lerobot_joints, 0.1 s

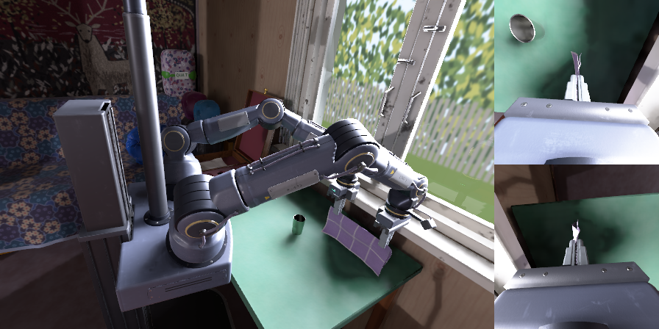R joints 5 60 1 57 -23 63 -94, 631 -257 123, 0 0 -100, -98 -18 0, 2. L joints -21 78 15 45 -35 71 -39, 598 -74 122, 0 1 -100, 98 18 0, 2. Torso joints 547. Base. Camera -11 -650 669, 33 83 -45, 94 -34 6
{"right_j1.pos": 5.2, "right_j2.pos": 59.8, "right_j3.pos": 0.8, "right_j4.pos": 57.2, "right_j5.pos": -23.4, "right_j6.pos": 63.0, "right_j7.pos": -94.3, "right_grip.pos": 2, "left_j1.pos": -20.7, "left_j2.pos": 77.6, "left_j3.pos": 14.7, "left_j4.pos": 44.6, "left_j5.pos": -34.9, "left_j6.pos": 71.4, "left_j7.pos": -39.2, "left_grip.pos": 2, "t1.pos": 547.4, "forward.pos": 0.0, "left.pos": 0.0, "turn_left.pos": 0.0}

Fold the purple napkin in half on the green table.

{"right_j1.pos": 5.4, "right_j2.pos": 59.0, "right_j3.pos": 0.7, "right_j4.pos": 59.3, "right_j5.pos": -23.6, "right_j6.pos": 61.8, "right_j7.pos": -94.1, "right_grip.pos": 0, "left_j1.pos": -20.9, "left_j2.pos": 76.9, "left_j3.pos": 14.6, "left_j4.pos": 46.7, "left_j5.pos": -34.9, "left_j6.pos": 70.3, "left_j7.pos": -38.1, "left_grip.pos": 0, "t1.pos": 547.5, "forward.pos": 0.0, "left.pos": 0.0, "turn_left.pos": 0.0}
